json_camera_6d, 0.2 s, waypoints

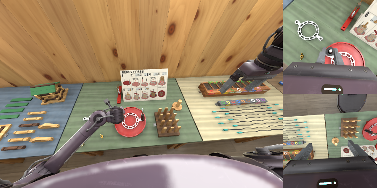R 407 -21 404, 0 62 78, -99 8 -6, 110. L -187 134 653, -32 14 94, 82 -45 35, 23. Base. Camera 778, 0 -62 -79
{"right": {"position": [0.407, -0.021, 0.404], "rotation": [0.103, 0.780, -0.617, -0.995, 0.080, -0.065], "gripper": 0.110}, "left": {"position": [-0.187, 0.134, 0.653], "rotation": [-0.470, -0.882, -0.029, 0.823, -0.449, 0.348], "gripper": 0.023}, "base": [0.000, 0.000, 0.000]}

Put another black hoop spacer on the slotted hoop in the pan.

{"right": {"position": [0.407, -0.021, 0.404], "rotation": [0.103, 0.781, -0.616, -0.995, 0.081, -0.064], "gripper": 0.110}, "left": {"position": [-0.187, 0.170, 0.698], "rotation": [-0.463, -0.885, -0.039, 0.823, -0.446, 0.351], "gripper": 0.000}, "base": [0.000, 0.000, 0.000]}
